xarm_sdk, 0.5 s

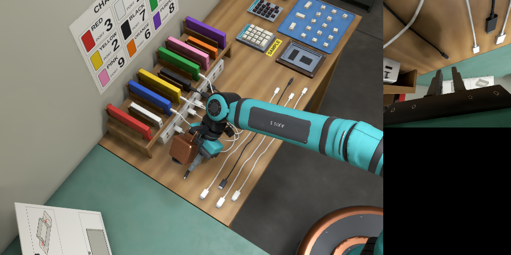R 710 80 65, 22 61 -77, -94 33 0, 23. Camera 380 472 1199, 30 -39 -87, -86 -51 -6
arm.set_servo_cartesian([709.8, 79.7, 65.4, -179.8, 40.0, -109.2])
arm.set_gripper_position(177)

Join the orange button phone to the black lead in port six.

arm.set_servo_cartesian([712.1, 83.7, 45.1, -179.7, 43.4, -110.2])
